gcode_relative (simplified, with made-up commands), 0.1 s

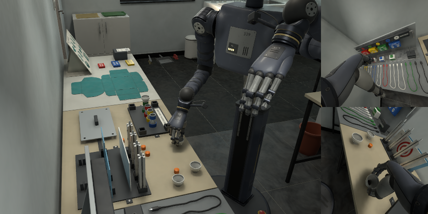R 325 -141 837, 0 0 -100, 96 28 0, 45, tips 15 16 125, 23 76 126, 6 76 126, -10 40 66, -21 39 59. L 599 330 1325, 0 0 -100, -100 0 0, 96, tips 15 12 123, 21 -106 124, 4 -106 125, -13 -107 122, -28 -104 102. Base. Camera 1203 595 1638, -63 -62 -48, -70 71 1

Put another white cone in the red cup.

T1 G91 G1 X0.0 Y0.0 Z0.0 A0.0 B0.0 C0.0 S27.7
T1 M100 (thumb) 0.0 4.4 -1.0
T1 M100 (index) 0.0 -2.4 0.0
T1 M100 (middle) 0.0 -2.4 -1.0
T1 M100 (ring) 0.0 -0.7 -1.7
T1 M100 (little) 0.0 0.0 -1.9
